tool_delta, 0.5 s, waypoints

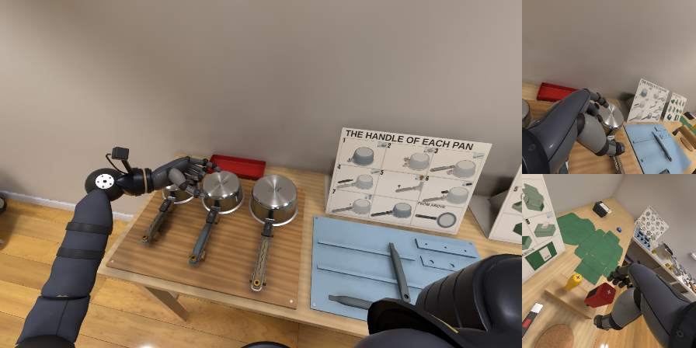R 910 399 100, -1 100 0, 99 1 -15, 72, tips 15 3 124, 21 90 126, 4 90 125, -12 91 122, -28 91 109. L -129 411 374, 91 38 -19, -20 0 -98, 52, tips 15 -1 124, 16 -92 125, 6 -44 74, -10 -40 66, -22 -39 60. Base. Head -23 46. Camera 1435, 0 72 70, 100 0 0

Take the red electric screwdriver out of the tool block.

R492516502499500504500t500500500i500500499m500500500r500500500l500501500 L500500500t500500500i500500500m500500499r500500500l500500499 B500500500 E500500
